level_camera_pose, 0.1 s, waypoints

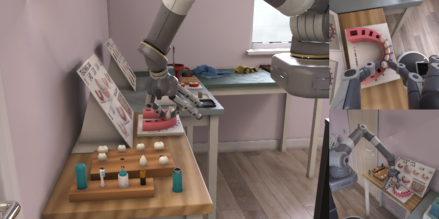R 5 363 1187, 14 88 45, 98 -5 -21, 23, tips 0 -24 176, 30 119 162, 0 22 178, -30 118 162. Base. Camera 435, 0 28 96, 100 2 0
R501591547514588545598495479023t500500500i500500500m500500500r500500500 B500500500

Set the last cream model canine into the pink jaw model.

R501588546514588545598495479023i500505495m500501500r500507495
